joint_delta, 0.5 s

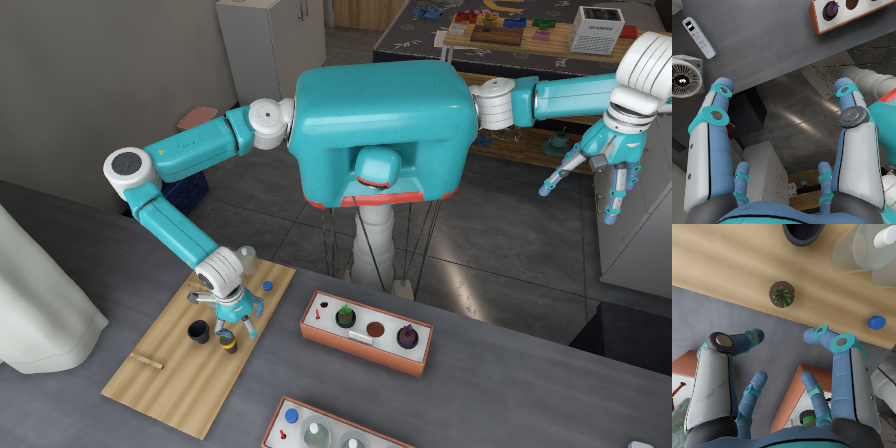R joints 59 78 -72 114 83 -73 -78, 397 -363 144, 0 0 -100, -61 79 0, 61, tips 0 -37 123, 37 0 123, 0 38 123, -37 0 123. L joints 101 75 -58 100 -62 115 -34, 389 302 501, 0 0 -100, 0 -100 0, 126, tips 0 73 123, 73 0 123, 0 -73 123, -73 0 123. Torso joints 481. Base. Camera 866 -138 967, -68 1 -73, 6 100 -4

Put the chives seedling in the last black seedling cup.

R469554474457514561403499t500500500i500500500m500500500r499500500 L499501500502500499500500 T501 B500500500
